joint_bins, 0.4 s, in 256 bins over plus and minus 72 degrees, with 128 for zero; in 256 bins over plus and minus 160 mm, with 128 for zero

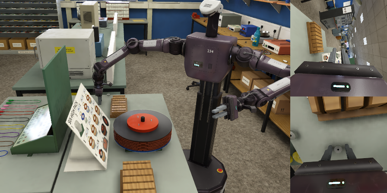R joints 82 75 -124 48 -55 25 -54, 347 -697 834, 0 0 -100, 81 59 0, 42. L joints 38 81 -58 119 13 -8 149, 596 227 1143, 89 -44 -7, -6 -26 96, 16. Torso joints 777. Base. Camera 1569 449 1680, -77 -47 -44, -53 85 2

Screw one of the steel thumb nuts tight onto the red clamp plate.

128 128 128 127 128 129 128 0 128 128 128 128 128 128 128 36 128 128 128 128
